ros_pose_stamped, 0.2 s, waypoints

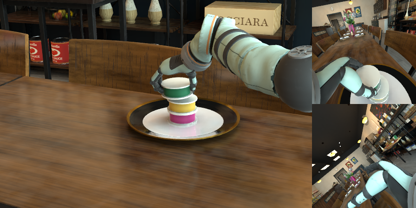R 411 -384 1073, 73 68 8, 67 -73 11, 81, tips 13 -10 103, 18 89 104, 3 90 105. L 725 -98 853, 9 -53 -84, -98 -18 1, 58, tips 13 -6 105, 18 -78 106, 3 -74 105. Camera 342 936 1225, 36 -86 -35, -92 -38 -3
right_pose: {position: {x: 0.4112, y: -0.3836, z: 1.0726}, orientation: {x: -0.616, y: -0.282, z: -0.697, w: 0.234}}
right_gripper: {position: 0.0806}
right_thumb: {thumb_x: 0.0126, thumb_y: -0.0103, thumb_z: 0.1033}
right_index: {index_x: 0.0178, index_y: 0.0890, index_z: 0.1043}
right_middle: {middle_x: 0.0034, middle_y: 0.0896, middle_z: 0.1053}
left_pose: {position: {x: 0.7253, y: -0.0980, z: 0.8528}, orientation: {x: 0.739, y: -0.612, z: 0.216, w: 0.183}}
left_gripper: {position: 0.0577}
left_thumb: {thumb_x: 0.0133, thumb_y: -0.0058, thumb_z: 0.1048}
left_index: {index_x: 0.0175, index_y: -0.0779, index_z: 0.1057}
left_middle: {middle_x: 0.0034, middle_y: -0.0744, middle_z: 0.1051}

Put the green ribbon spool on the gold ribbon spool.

right_pose: {position: {x: 0.4112, y: -0.3833, z: 1.0731}, orientation: {x: -0.615, y: -0.283, z: -0.698, w: 0.234}}
left_pose: {position: {x: 0.7210, y: -0.1164, z: 0.8449}, orientation: {x: 0.737, y: -0.612, z: 0.218, w: 0.184}}
left_gripper: {position: 0.0431}
left_thumb: {thumb_x: 0.0142, thumb_y: -0.0193, thumb_z: 0.1046}
left_index: {index_x: 0.0168, index_y: -0.0670, index_z: 0.1061}
left_middle: {middle_x: 0.0035, middle_y: -0.0714, middle_z: 0.1044}
